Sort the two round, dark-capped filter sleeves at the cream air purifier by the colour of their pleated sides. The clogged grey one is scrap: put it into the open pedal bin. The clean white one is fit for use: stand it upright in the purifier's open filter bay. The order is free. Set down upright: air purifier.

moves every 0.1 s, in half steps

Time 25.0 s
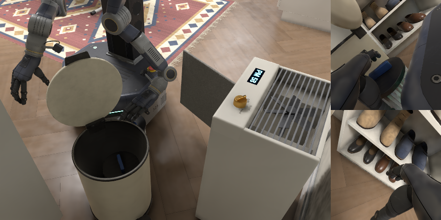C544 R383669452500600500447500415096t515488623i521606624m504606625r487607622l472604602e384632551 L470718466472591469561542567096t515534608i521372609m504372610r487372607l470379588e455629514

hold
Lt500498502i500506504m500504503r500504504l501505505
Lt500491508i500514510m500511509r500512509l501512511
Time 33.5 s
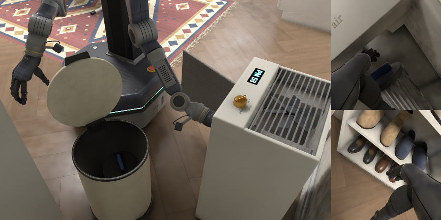C544 R383669452500600500447500415096t515488623i521606624m504606625r487607622l472604602e384632551 L560686404556574464435567536096t515533611i521370607m504373611r488372608l471382591e480632494

L448492535501502502500
L432490546501504504500i500502502l499496496
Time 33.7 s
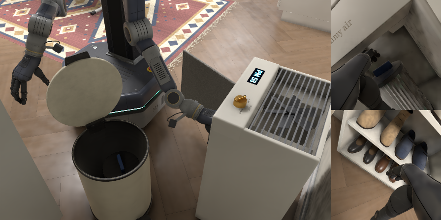C544 R383669452500600500447500415096t515488623i521606624m504606625r487607622l472604602e384632551 L554686408555575464435566537096t515533610i521371607m504373611r488373608l471379589e475633499

L421488553501504504500i500504503
L417484554504504505500i500503503
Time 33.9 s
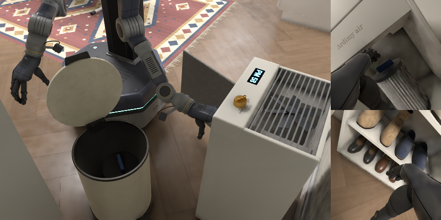C544 R383669452500600500447500415096t515488623i521606624m504606625r487607622l472604602e384632551 L545684414553576463434565538096t515533609i521372609m504373611r488373608l470378587e466632506

L417480554504504507500e418480556
L427480549504504507500
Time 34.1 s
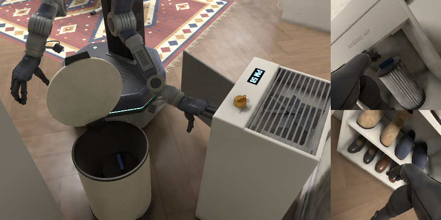C544 R383669452500600500447500415096t515488623i521606624m504606625r487607622l472604602e384632551 L536682420551578464433562540096t515533610i521374610m504373611r488373608l470378587e457630512

L436482540504506507500
L452486530504504505500
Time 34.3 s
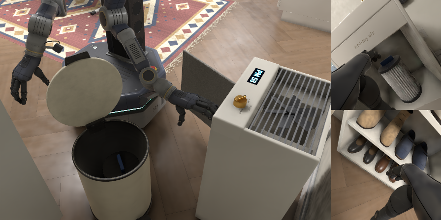C544 R383669452500600500447500415096t515488623i521606624m504606625r487607622l472604602e384632551 L528680424548580464432560543096t515533610i521374610m504373611r488373608l470378587e450627517

L467490522503502503500
L482496511
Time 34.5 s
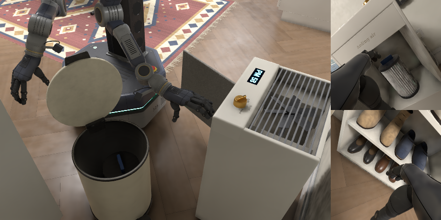C544 R383669452500600500447500415096t515488623i521606624m504606625r487607622l472604602e384632551 L524679427547581465432558544096t515533610i521374610m504373611r488373608l470378587e446625519

hold
hold
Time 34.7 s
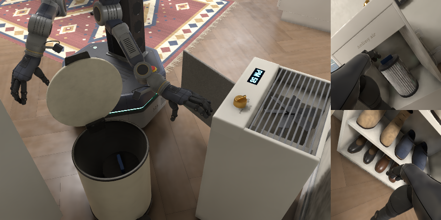C544 R383669452500600500447500415096t515488623i521606624m504606625r487607622l472604602e384632551 L524679427546581465432558544096t515533610i521374610m504373611r488373608l470378587e446625520

hold
L501498502
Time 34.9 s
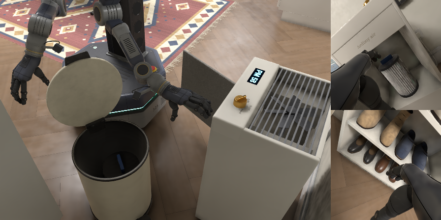C544 R383669452500600500447500415096t515488623i521606624m504606625r487607622l472604602e384632551 L524679427546581465432558544096t515533610i521374610m504373611r488373608l470378587e446625520

hold
hold
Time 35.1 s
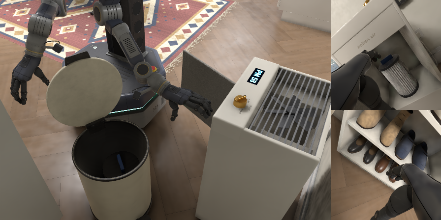C544 R383669452500600500447500415096t515488623i521606624m504606625r487607622l472604602e384632551 L524679427546581465432558544096t515533610i521374610m504373611r488373608l470378587e446625520

hold
hold
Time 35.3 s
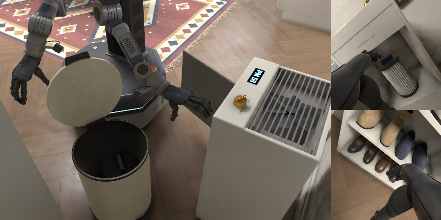C544 R383669452500600500447500415096t515488623i521606624m504606625r487607622l472604602e384632551 L524679427546581465432558544096t515533610i521374610m504373611r488373608l470378587e446625520

done
